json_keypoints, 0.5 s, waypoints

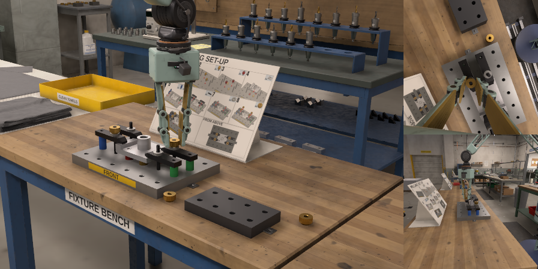R 870 -60 957, 0 0 -100, -86 51 0, 29. Camera -124 -1056 1436, 70 63 -32, 67 -74 1
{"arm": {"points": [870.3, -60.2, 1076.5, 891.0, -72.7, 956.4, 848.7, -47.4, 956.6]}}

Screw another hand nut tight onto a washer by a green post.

{"arm": {"points": [869.4, -61.4, 1076.5, 871.5, -70.6, 956.5, 867.0, -51.2, 956.6]}}
